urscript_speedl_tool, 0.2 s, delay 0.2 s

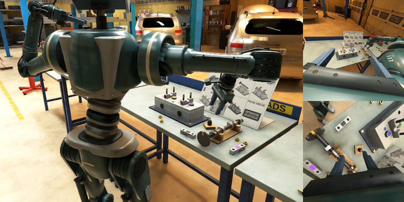R 298 408 1001, -20 93 30, -22 -35 91, 55. L -330 23 1158, 94 31 16, 17 0 -99, 110. Base. Camera 554, 0 35 94, 100 1 0

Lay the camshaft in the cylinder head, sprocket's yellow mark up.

speedl(in_tool([-0.034, -0.120, 0.053, -0.01, 0.07, -0.61]), a=5) # right
rq_move(128) # right
speedl(in_tool([0.000, 0.000, 0.000, 0.00, 0.00, 0.00]), a=5) # left
rq_move(0) # left
set_base([0.000, 0.000, 0.00])
